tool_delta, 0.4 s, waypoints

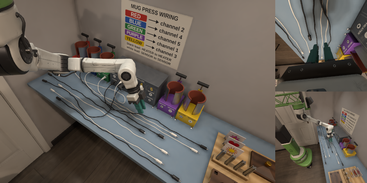R 69 625 525, 38 91 -17, 41 0 91, 22. Base. Camera 736, 5 69 72, 100 -8 0

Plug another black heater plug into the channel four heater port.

R408466558506499515500 B500500500
